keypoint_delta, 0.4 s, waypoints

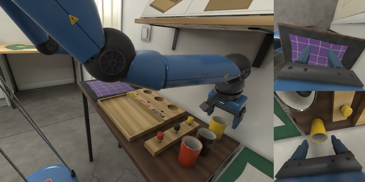R 341 270 396, 37 89 26, -58 0 82, 78. L -214 293 896, 0 100 0, 81 0 58, 56. Base. Camera 359, 3 43 90, 100 -8 0

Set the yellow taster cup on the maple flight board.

R500542501500499498500501498 L500500500 B500500500
